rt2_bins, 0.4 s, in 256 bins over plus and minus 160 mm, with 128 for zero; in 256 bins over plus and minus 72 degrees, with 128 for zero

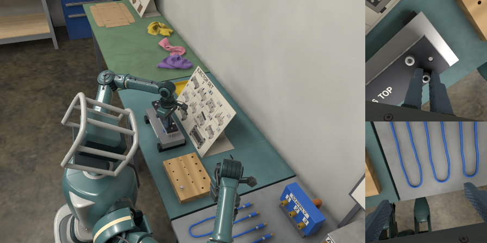R 384 -252 247, 0 0 -100, 0 -100 0, 110. L 399 296 147, 0 -1 -100, -81 -59 0, 11. Base. Camera 15 -673 1140, 32 66 -68, 92 -39 5

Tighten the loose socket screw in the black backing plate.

0 128 128 128 128 128 128 0 128 128 128 128 128 44 255 128 128 128
